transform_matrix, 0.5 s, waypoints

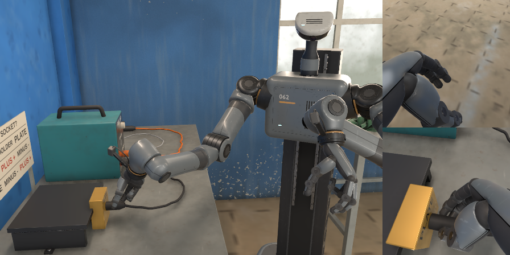R 661 -455 64, 50 -33 -80, -84 -40 -36, 19, tips 13 33 122, 25 66 125, 6 69 125, -14 43 57. L 609 151 205, 43 -38 -82, -24 -92 31, 54, tips 17 -11 124, 27 -82 125, 6 -82 125, -13 -40 67. Base. Camera 1398 233 631, -83 -46 -31, -48 88 -2
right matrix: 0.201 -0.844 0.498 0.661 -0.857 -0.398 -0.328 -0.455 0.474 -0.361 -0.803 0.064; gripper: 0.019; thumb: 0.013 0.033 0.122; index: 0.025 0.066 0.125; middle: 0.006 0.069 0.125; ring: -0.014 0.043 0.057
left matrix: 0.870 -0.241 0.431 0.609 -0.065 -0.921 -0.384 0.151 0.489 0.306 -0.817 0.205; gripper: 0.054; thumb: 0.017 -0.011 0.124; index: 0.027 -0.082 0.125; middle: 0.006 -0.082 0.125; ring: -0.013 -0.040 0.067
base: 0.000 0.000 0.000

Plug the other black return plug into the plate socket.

right matrix: 0.201 -0.844 0.497 0.662 -0.858 -0.397 -0.327 -0.454 0.473 -0.361 -0.804 0.064; gripper: 0.021; thumb: 0.013 0.031 0.122; index: 0.025 0.068 0.125; middle: 0.006 0.070 0.125; ring: -0.013 0.042 0.056
left matrix: 0.870 -0.241 0.430 0.608 -0.065 -0.920 -0.385 0.151 0.489 0.307 -0.816 0.205; thumb: 0.016 -0.011 0.124
base: 0.000 0.000 0.001
